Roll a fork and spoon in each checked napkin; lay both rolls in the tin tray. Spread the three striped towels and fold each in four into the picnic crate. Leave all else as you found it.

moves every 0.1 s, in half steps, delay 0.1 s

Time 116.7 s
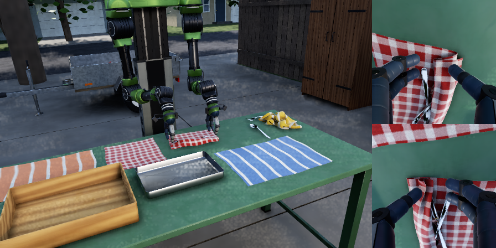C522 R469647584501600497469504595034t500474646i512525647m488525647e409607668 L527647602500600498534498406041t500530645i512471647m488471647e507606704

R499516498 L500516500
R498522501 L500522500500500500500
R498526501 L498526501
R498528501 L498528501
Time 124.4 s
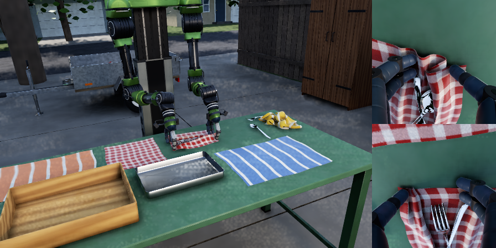C522 R470654581500600500469500595073t500453645i512541646m488545646e411606665 L528654601499600501535502406041t500527643i512470645m488469645e508606702

Rt500519498i500485498m500484499 Lt500497501i500506500
R498504501t500523497i500483497m500482498 Li500503501
Rt500515498i500488498m500487499 Lt500501501m500501501
Ri500493500m500492500 Lt500502501
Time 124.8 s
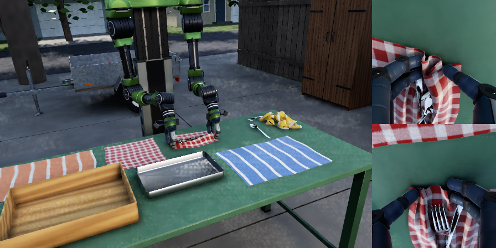C522 R470654581500600501469499595038t500472643i512525644m488529645e411606665 L528654601499600501535501406027t500521643i512477645m488477645e508606702

Rt500502501i500496501 Li500500501
Rt500500502i500498501
Rt500499502i500499501m500499501
Lt500502501
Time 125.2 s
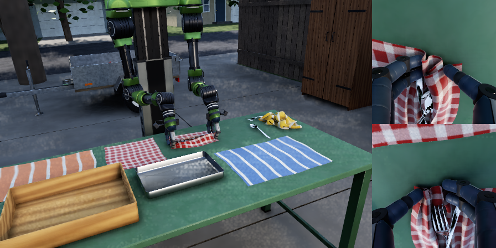C522 R470654581500600501469499595029t500476644i512520645m488524645e412606664 L528654601499600501535501406028t500523644i512477646m488477646e508606702

hold
hold
R500500500512500504500t500498501 L500498500510500503500m500499501
R499498498524500507500 L499496498522500507500
R501496496531500508500t500498501 L501492497529500511500i500499500
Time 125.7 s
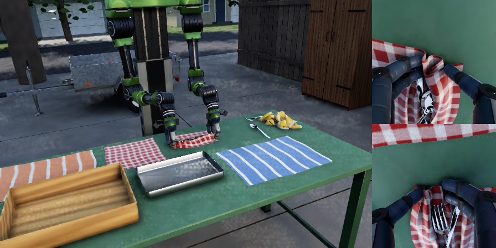C522 R470653581499600503469497595030t500475644i512520646m488524646e412606664 L527654601499600503535504406030t500524645i512477646m488476646e508606701

R501494496531500510500i500500501 L501492496529500511500
R501496497529500511500 L501492497527500510500
R500494500527500510500 L499492498524500508500
R500496500522500507500 L500494500520500508500
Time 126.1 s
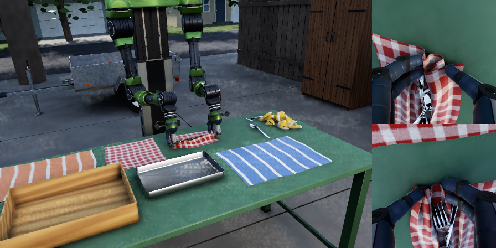C522 R470652580494598519470480593029t500476644i512520647m488524646e417604656 L528653601493598519534521408031t500524645i512476646m488476647e510604692

R500496500517500505500t500490501i500512500m500508501 L500494500517500507500
R499498498512500504500t500480501i500520500m500516501 L502494499
R501498497t500477501 L501496497507500502500
R501500496t500478500m500510500 L502496495
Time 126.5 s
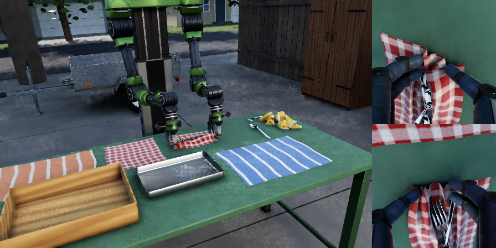C522 R471651580491596528470471591049t500468645i512533647m488534647e420602651 L528652601490595528533530411031t500524645i512476646m488476647e511602686

R502504493t500481500i500505500 L502498493
R501506491t500484500 L503500490
R502508489t500487500 L504500488
R502508489 L505498485
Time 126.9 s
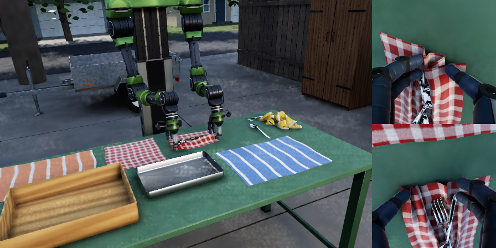C522 R471650578491596528470471591068t500455645i512540647m488540647e422601649 L528651600490595529533531411031t500524645i512476646m488476647e512601684

R502510489t500491500 L505498485
Rt500492500 Lt500509501i500492501m500492500
Rt500493501 Lt500515501i500486501m500486500
Rt500494501 Li500487500
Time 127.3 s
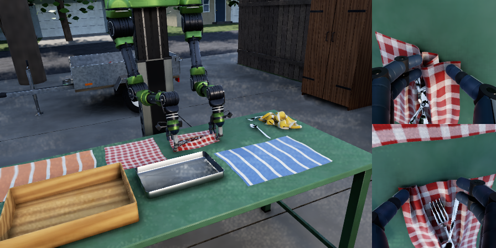C522 R472650576491596528470471591069t500454645i512540647m488540647e422601647 L529651597490595529533531411039t500529645i512473647m488472647e512600681

Rt500494501 Lt500510500
R496510501t500495501 Lt500508500
Lt500507500
Rt500496501 Lt500506500
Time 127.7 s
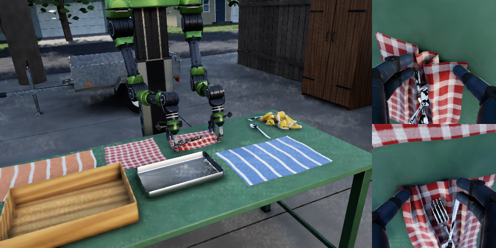C522 R472650576491596527470471591068t500455646i512540647m488540647e423600647 L529651597490595529533530411058t500538645i512462646m488462647e512600681

Lt500506500
hold
R498510501t500496500 L499504498
R499508496 L502504493501498502500
R503508490t500497500 L505504485t500504501
R505506483 L509504478501496502500
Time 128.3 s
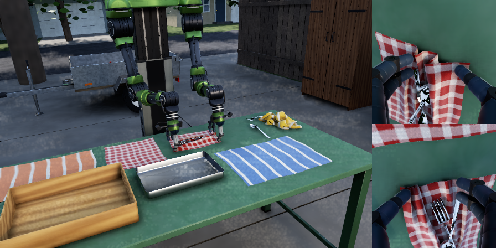C522 R472650576491596527470471591066t500457646i512540647m488540647e423600647 L529651597490595528533530411061t500540645i512462646m488462647e512600681

R507504478503500501500 L512504473500496500500
R508502474 L513504470500494500500
R508502474500500500500 L512504468
R508502474 L512504468500496500500
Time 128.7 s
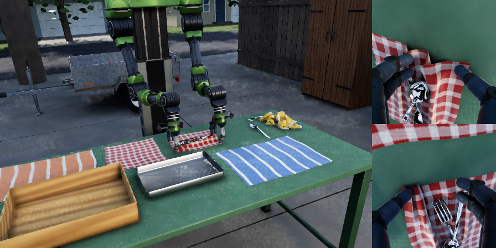C522 R473650573491596528470470591064t500459645i512540647m488540647e425599644 L531651593489595528535530411060t500539645i512462646m488462647e513598677

R508502476 L512504468499496498500
R508502476500500500500 L512504468499496498500
R508502476497500499500 L514504468497496499500
R508504474495500498500 L513504466497498499500
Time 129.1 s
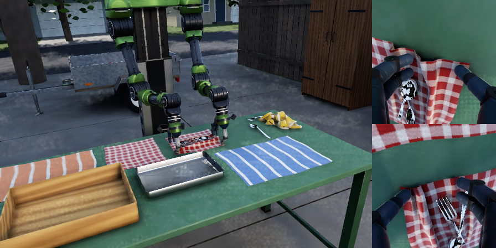C522 R475650568491596528470471591066t500457646i512540647m488540647e426597640 L533651587489596527537529412060t500539645i512462646m488462647e515595672

R508504474495500498500 L514506468495498498500
R508504476493500498500t500498500 L512506468494498496500
R508506476493500498500 L512506468492498496500
R507506476490500497500 L511506466490498497500
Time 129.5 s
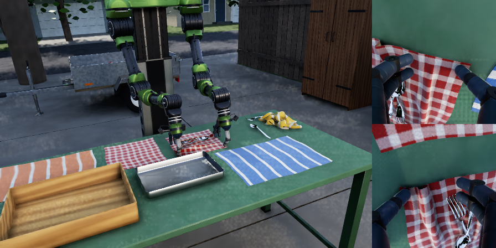C522 R476651564492597525470474592067t500456646i512540647m488540647e428596638 L535651581490597524539526412061t500540646i512462646m488462647e516593668

R507506476490500497500t500498500 L512508468490498497500
R504506482490500497500t500499500 L510508473492500496500t500503501
R504506486 L507506483495500498500
hold
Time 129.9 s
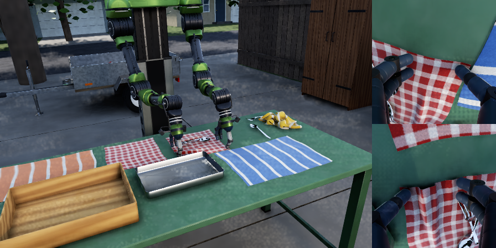C522 R478651560494598519469480593066t500457645i512540647m488540647e428595637 L537652575491598519540520411061t500540646i512462646m488462647e516591665

L503504497
L502504499500500500500t500503500
hold
Rt500499501
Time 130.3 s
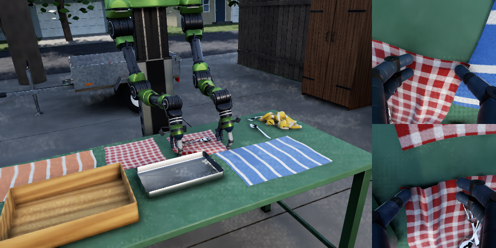C522 R478652559494598518469481593066t500458645i512540647m488540647e428595637 L538652574492598517540519410060t500540646i512462646m488462647e517591665

hold
R497496503 L499498504t500503500
R497490503 L499492504
R498476505t500499500 L499478504
R498464507 L500466506t500501500m500501500
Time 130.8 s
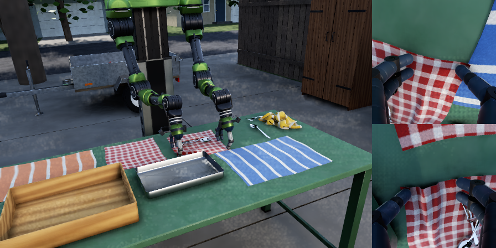C522 R478651559494598518469481593066t500457646i512540647m488540647e428595638 L538651574492598517540519410062t500541646i512462646m488462647e517591665

R500462511t500501500 L499462509t500495499i500503500m500503500
R498468518t500503500i500498500m500499500 L495468517t500497500i500502500m500502500
R495478529497500499500t500505499i500496499m500496499 L491476529497500499500t500495500i500504500m500504500
R494484542495500498500t500502500i500497500m500497500 L484482544t500489498i500510499m500510498
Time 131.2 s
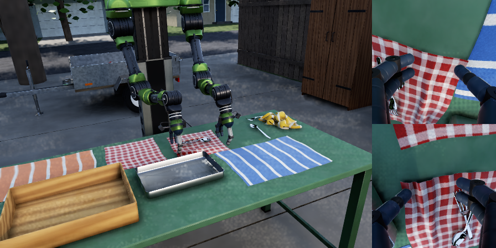C522 R478646560494598518469481593064t500459646i512540647m488540647e428596638 L538646575492598517540519410058t500539645i512464646m488464647e516592666

R488490563492500496500t500501500i500499500m500499500 L476486566494502496500t500497500i500502500m500502500
R486490579490500497500t500510498i500493499m500493499 L470488583492504496500t500489498i500508499m500508499
R482492593488500496500t500503500i500497500m500497500 L464490597490504495500t500499501i500501501m500500501
R482492600488500496500t500505500i500495500m500495500 L461492605488504496500t500494499i500505499m500505499
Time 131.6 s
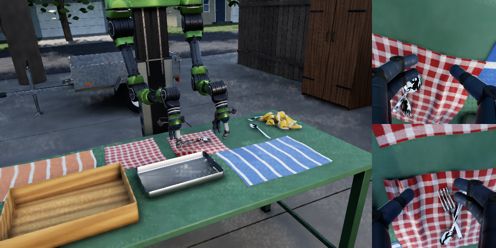C522 R476644570496599513469486594053t500465645i512535646m488535646e423600647 L534644586494599513539515409042t500530644i512471646m488471646e514598676

R480494600488500496500t500504501i500496501m500496501 L461494607488504496500t500500501i500501501m500501501
R481496596488500496500t500505500i500495500m500495500 L463496604490504495500t500494499i500504499m500505499
R480498588490500497500t500505500i500495500m500495500 L467496592492504496500t500499501i500502501m500502501
R482500576493500498500t500505500i500495500m500495500 L471498580495504498500t500495499i500504499m500504499
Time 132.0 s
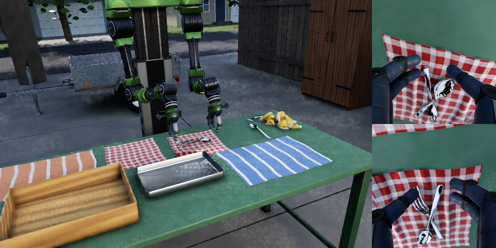C522 R473643586498600506469494595044t500469646i512530647m488530647e415605662 L528643603497600506538507408035t500526645i512474646m488474646e509605696

R485506567495500498500t500502500i500498500m500498500 L475504568497506499500t500500501i500501501m500501501
R486512556496502499500t500509498i500494499m500494499 L478514559497506499500t500496499i500503499m500503499
R486522550496502499500t500502500i500497500m500497500 L482522551t500502501i500499501m500499501
R487528543t500507498i500495499m500495499 L484528546498504501500t500501500i500500501m500500501
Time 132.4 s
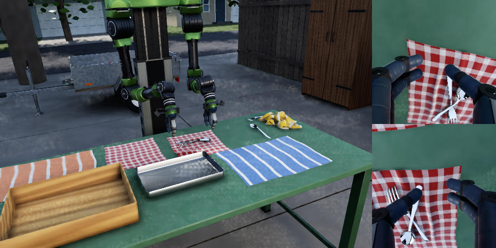C522 R471644597499600502469498595032t500476645i512525646m488525646e407607671 L524644614499600504535504406030t500524645i512476646m488476646e506607710

R491526535497502499500t500498501i500500501m500500501 L489526534t500502501i500500501m500499501
R493520524 L492520524500504500500i500501500
R496512514 L496512512
hold
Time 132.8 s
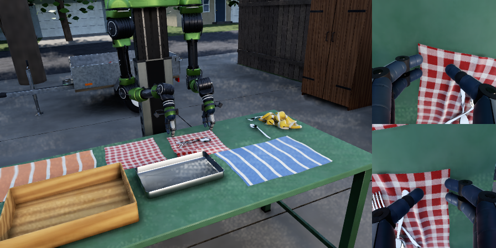C522 R469648602500600500470499595032t500476645i512524647m488524647e402607676 L522648619499600504533504406033t500526645i512476647m488475647e505607717

hold
hold
hold
R498506501 L499506503
R498512501 L499512503
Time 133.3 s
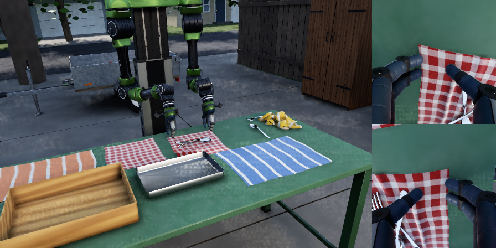C522 R469649602500600501470499596033t500475646i512524647m488525647e401607677 L522648619499600504533504406033t500526646i512476647m488475647e505607718

R499520498 L500520500
R501522497 L500522500
R501522497 L500522500
R501520497 L500520500
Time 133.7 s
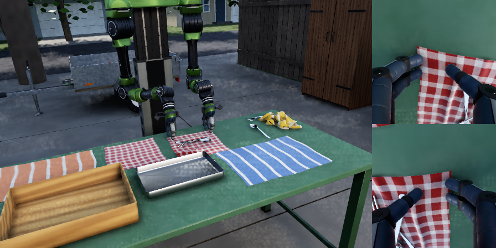C522 R469652602500600501470499595033t500475646i512524647m488525647e401607677 L522652619499600504533504406033t500526646i512476647m488475647e505607718

R500516500 L501516502
R500510500 L501512502
R500510500m500499500
R500510500 L501508502
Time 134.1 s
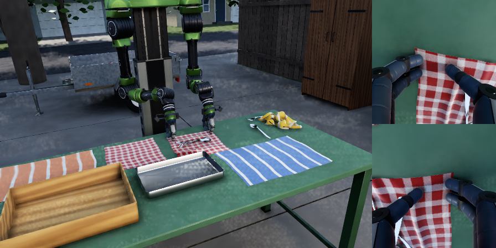C522 R469653602500600501470499595032t500475646i512524647m488524647e402607676 L522653619499600503533503406032t500525645i512476647m488475647e505607719

Ri500499500
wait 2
Rt500503499i500498499m500497499 Lt500498500i500503499m500504499
Rt500508498i500494499m500494499 Lt500492498i500507498m500508498
Rt500513496i500490497m500490497 Lt500487496i500511497m500512497
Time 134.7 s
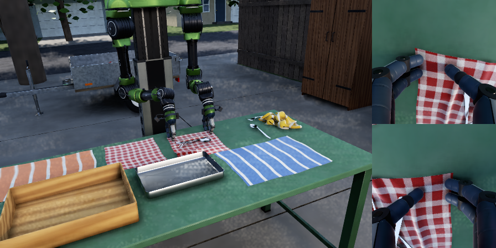C522 R470654601500600501470500596030t500477645i512523646m488523646e402607676 L522654619499600503533503406030t500524645i512477646m488477647e505607719

Rt500513496i500490498m500490498 Lt500488496i500510497m500510497
Rt500513495i500489497m500489497 Lt500489496i500510497m500510497
Rt500506498i500494499m500494499 L499502503t500496499i500505499m500505499
R499504503500500500500t500490505i500506504m500507504 Lt500499501i500502501
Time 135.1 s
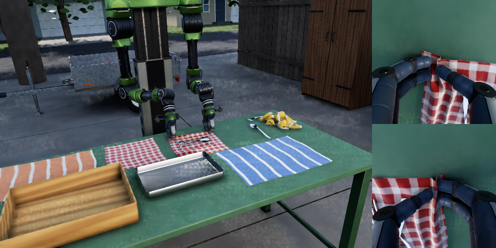C522 R470654601500600501470499596002t500492640i512511643m488511643e402607676 L522655619499600504533504406003t500510640i512489643m488489643e505607719

R499502503i500510505m500511505 Lt500502503i500499502m500499502
Rt500491504i500508504m500508504 Lt500501502i500500501m500500501
R497506503503500501500t500495503i500506503m500506503 Lm500500501
Rt500500501i500500501m500500501 Lt500499500i500502500m500502500
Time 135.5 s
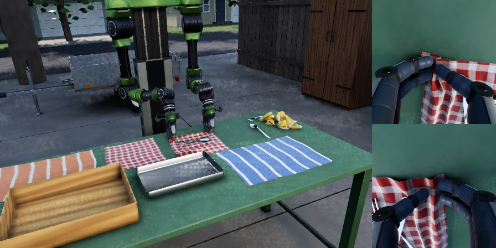C522 R470654601500600500470500595014t500484644i512515646m488515646e402607676 L522654619499600504533504406003t500510642i512490644m488490644e505607719

Rt500508497i500494498m500494498 Lt500500501i500501501m500501501
Rt500516493i500487495m500487495 L500502500503500501500t500496499i500504499m500504499
Rt500518491i500485494m500485494 Lt500492497i500507498m500507498
Rt500512494 Lt500488495i500510496m500510496
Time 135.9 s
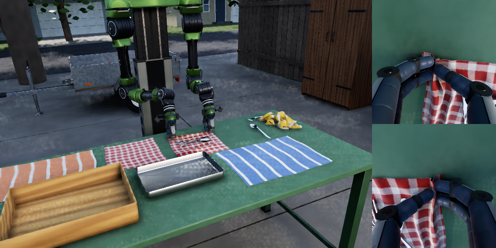C522 R469654602500600502470498595000t500494641i512508643m488508643e402607676 L522654619498600504533504406000t500508642i512492644m488492644e505607718

R501502502503500501500t500509496i500491498m500492498 L499502503
L499502503t500490496i500508497m500508497
L499502503502500499500i500508497m500509497
R498504501t500511495i500491497m500492497 L499502503503500501500t500490495i500508497
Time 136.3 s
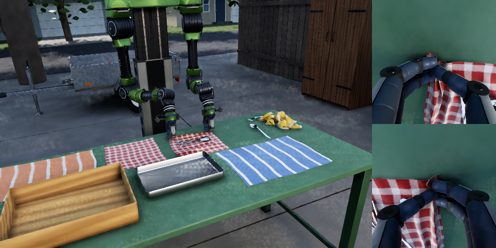C522 R470654602499600503470497595000t500494641i512506643m488506643e402607676 L522654619498600505533505406000t500503641i512496643m488496643e505607718

R498504501503500501500m500492497 Li500509497m500510496
L501504502503500501500t500489495
Rt500512494m500491496
Li500509496
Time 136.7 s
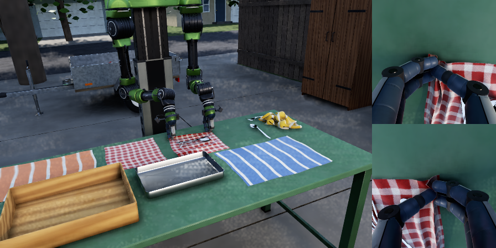C522 R470654602499600504470496595000t500494641i512506644m488506643e403607675 L522654619498600506533506406000t500504641i512497644m488496644e505607717

Lm500510495
Ri500490496
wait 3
R500500500t500510495i500492497m500492497 L500498500t500490495i500508496m500509496
R499494498t500509496i500493497m500493497 L500492500t500491496i500507497
R499488498t500508497i500493498m500494498 L501488497t500492496m500508497
R499482498 L501482497m500507497
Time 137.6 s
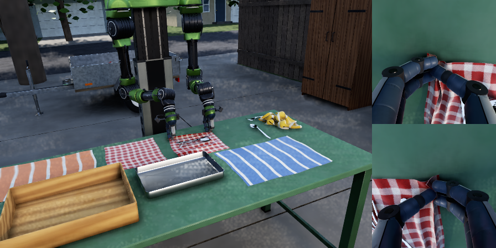C522 R470654601498600504470496595000t500494642i512506644m488506644e403607675 L522654619498600506533507406000t500503641i512497644m488497644e505607717

R499480498 L499480498t500493497
R501480497 L499480498
R501482497 L499480496i500506497m500506497
R501482497 L501482496t500493497i500506498
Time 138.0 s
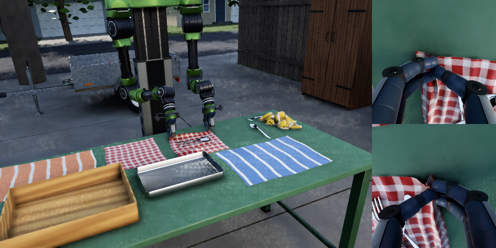C522 R470651601499600504470496595000t500494642i512506644m488506644e404607675 L523651618498600506533507406000t500503642i512497644m488497644e505607716

Lt500503504i500499503m500500503
R499492498 L500494500i500500503
Lt500505502i500498501m500497501
Rt500508497 Lt500495498i500505498m500505498
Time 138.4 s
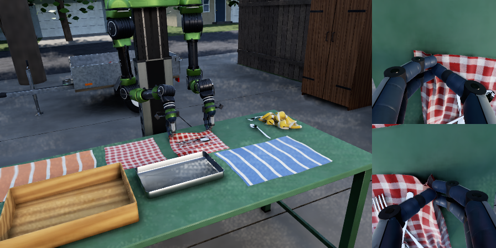C522 R470649600499600504470496595000t500494642i512506645m488506644e404607674 L523649618498600506533507406000t500506645i512496647m488496647e506607715

Lt500497499i500503499m500503499
Lt500493497i500506498m500506498
Lt500498499i500502499m500502499
Rt500508496 Li500502499
Rm500493497
L498498501t500501500i500499500m500499500
L496498499497500499500t500502500i500497500m500497500
Lt500512501i500487500m500488500
L493500498497500499500t500504501i500495500m500495500
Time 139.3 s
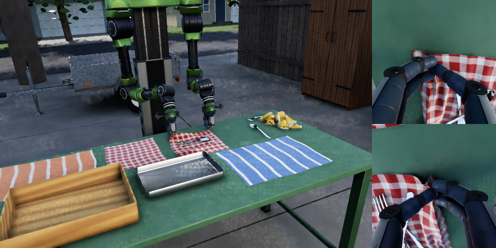C522 R470649600498600504470496595000t500495642i512506645m488506644e404607674 L522649617498600506533506406000t500507644i512495646m488495646e506607715

L493500498497500499500t500510501i500489501m500489501
Lt500504500i500496500m500496500
L496500499497500499500t500511500i500489500m500489500
L496498501t500502500i500497500m500497500
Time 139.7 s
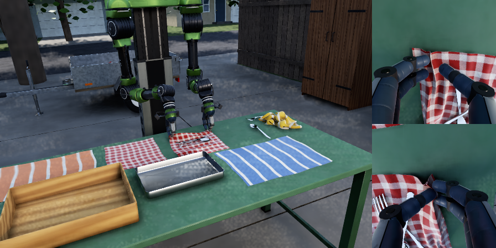C522 R470649600498600504470496595000t500495642i512506645m488506644e404607674 L522649617498600505533505406014t500517646i512485647m488485646e505607715

L496498501t500509500i500491500m500491500
L496498501t500503500i500497500m500497500
Lt500507500i500493500m500493500
L497500499498500501500t500503500i500497500m500497500
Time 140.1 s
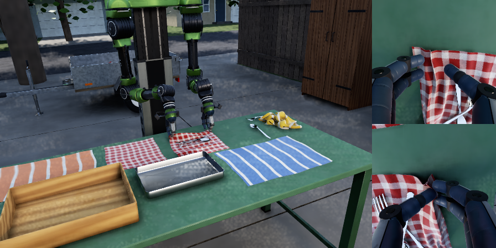C522 R470649600498600504470496595000t500495642i512506645m488506644e404607674 L521649617499600504533504406029t500524646i512477647m488478646e505607716

Lt500504500i500496500m500496500
L498500501t500502500
hold
hold
L498498501499500498500
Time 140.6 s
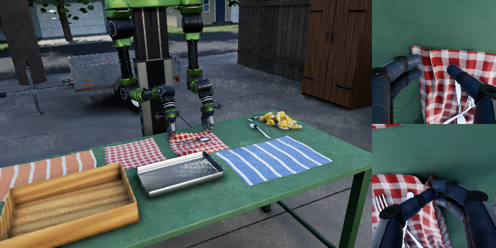C522 R470649600498600504470496595000t500495642i512506645m488506644e404607674 L521649617498600503533504406038t500528646i512473647m488473647e505607716

hold
hold
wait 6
L499506504
L500512506t500498500i500501500m500501500
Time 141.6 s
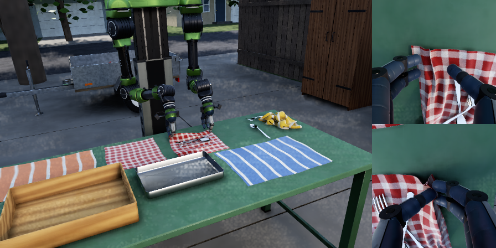C522 R470649600498600504470496595000t500495642i512506645m488506644e404607674 L521649617499600503533503406038t500528646i512473647m488473647e505607716

L501518508t500499500
L503518508
L503518508
L503516508
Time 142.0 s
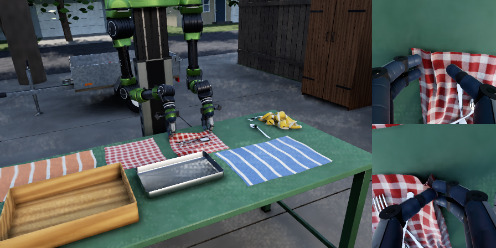C522 R470649600498600504470496595000t500495642i512506645m488506644e404607674 L521652617499600503533503406036t500527646i512474647m488474647e505607717

L502514506
L502510506
L500510506
hold
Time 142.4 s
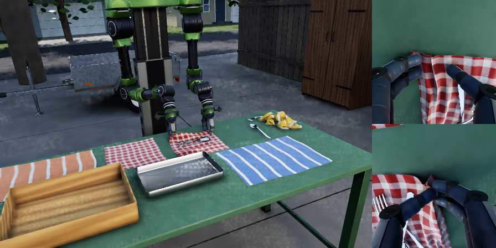C522 R470649600499600504470496595000t500495642i512506645m488506644e404607674 L521653618499600503533503406036t500527645i512474647m488474647e505607718

hold
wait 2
Lt500498500i500502500m500502500
Lt500492498i500506498m500506498
Lt500487496i500510497m500510497
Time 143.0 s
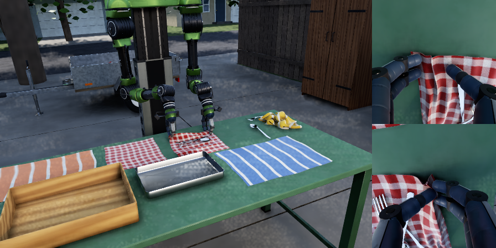C522 R470649600499600504470496595000t500495642i512506645m488506644e404607674 L521654618500600502533502405035t500526645i512474647m488474647e505607719

Lt500487496i500510497m500510497
Lt500491498i500508499m500508499
Li500505500m500505500
Lt500496500i500504500m500504500
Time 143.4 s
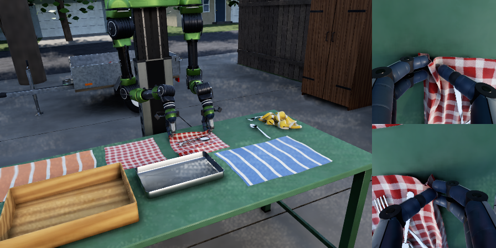C522 R470649600499600504470496595000t500495642i512506645m488506644e404607674 L521654618499600503533503406011t500513641i512485644m488485643e505607719

L499502503t500499501m500502501
Lt500499501i500502501
L499502503503500501500t500501501i500500501
Lt500500501i500501501m500501501
Lt500501501i500500501m500500501
